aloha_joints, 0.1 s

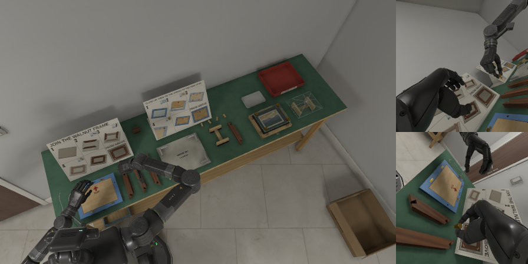R joints 67 69 -81 113 91 -43 -48, 430 -235 133, 30 -5 -95, 18 98 0, 4, tips 15 33 124, 16 58 126, 6 45 63, -10 43 56, -22 42 51. L joints 19 38 -55 120 -43 -12 77, 403 -19 173, 57 -62 -54, -33 42 -84, 50, tips 15 -14 124, 21 -79 125, 4 -79 126, -12 -80 122, -27 -82 109. Torso joints 391. Base. Camera -244 -359 1709, 41 -21 -89, -43 -90 1
[0.327, 0.666, -0.954, 2.087, -0.752, -0.203, 1.347, 0.52, 0.015, -0.014, 0.124, 0.021, -0.079, 0.125, 0.004, -0.079, 0.126, -0.012, -0.080, 0.122, -0.027, -0.082, 0.109, 1.168, 1.204, -1.412, 1.964, 1.581, -0.742, -0.842, 0.04, 0.015, 0.033, 0.124, 0.016, 0.058, 0.126, 0.006, 0.045, 0.063, -0.010, 0.043, 0.056, -0.022, 0.042, 0.051, 0.391, 0.000, 0.000, 0.000]

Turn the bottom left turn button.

[0.237, 0.639, -0.964, 2.190, -0.623, -0.504, 1.170, 0.53, 0.015, -0.014, 0.124, 0.021, -0.079, 0.125, 0.004, -0.079, 0.126, -0.012, -0.080, 0.122, -0.027, -0.082, 0.109, 1.169, 1.204, -1.412, 1.965, 1.580, -0.743, -0.841, 0.00, 0.017, 0.047, 0.120, 0.018, 0.044, 0.120, 0.006, 0.045, 0.063, -0.010, 0.043, 0.056, -0.022, 0.042, 0.051, 0.390, 0.000, 0.000, 0.000]
